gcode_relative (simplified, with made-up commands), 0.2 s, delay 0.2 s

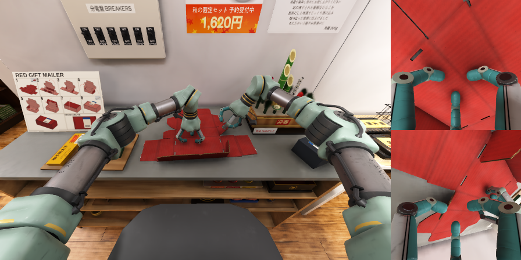R 628 -147 57, -3 50 -86, -6 86 50, 42, tips 0 -26 130, 27 15 133, -27 15 133. L 584 18 3, 1 0 -100, 100 -9 1, 45, tips 0 31 133, 26 -15 132, -26 -16 132. Base. Head 0 42. Camera 105 -2 498, 74 0 -67, 0 -100 0

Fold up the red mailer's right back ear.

T1 G91 G1 X1.4 Y-16.3 Z-18.9 A-4.4 B-0.5 C0.1 S47.3
T1 M100 (thumb) 0.0 -1.2 -0.3
T2 G91 G1 X0.3 Y0.4 Z-0.2 A0.0 B0.0 C0.0 S57.3
T2 M100 (index) 0.9 -0.8 0.0
